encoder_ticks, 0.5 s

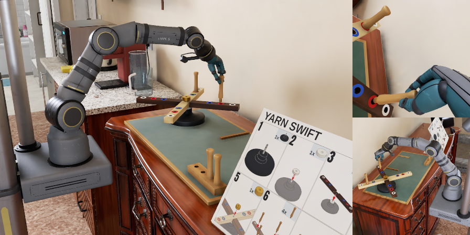R joints -16 29 -23 71 30 40 -54, 650 26 187, 24 -23 -94, 84 54 8, 4, tips 14 28 105, 14 51 106, 6 38 53. Torso joints 592. Base. Camera -118 -1275 565, 38 86 -33, 91 -41 -2
1868,2375,1785,2855,2391,2504,1429,4,14,28,105,14,51,106,6,38,53,592,0,0,2048

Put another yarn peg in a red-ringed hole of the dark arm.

1864,2372,1788,2880,2389,2474,1418,0,15,38,102,15,41,103,6,38,53,592,0,0,2048
